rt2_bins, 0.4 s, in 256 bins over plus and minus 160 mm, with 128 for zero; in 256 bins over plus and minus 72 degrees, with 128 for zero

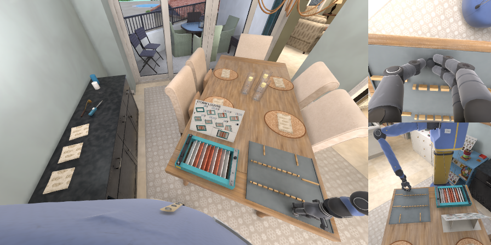R 450 -614 31, 1 -1 -100, 1 100 -1, 16, tips 0 -21 178, 15 17 178, -15 18 178. Base. Camera 126 17 975, 61 24 -76, 35 -94 -1

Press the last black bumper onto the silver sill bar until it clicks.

0 128 128 128 128 128 128 255 128 131 126 128 125 127 128 125 127 128 128 128
